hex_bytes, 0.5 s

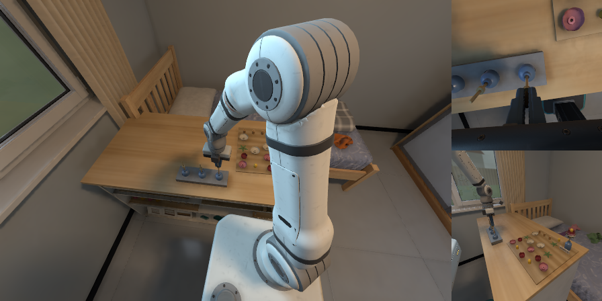R -34 605 388, 0 100 0, 98 0 -20, 5. Base. Camera 757, 0 79 61, 100 0 0

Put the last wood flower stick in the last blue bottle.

8047FC97A800800800DA2800800800
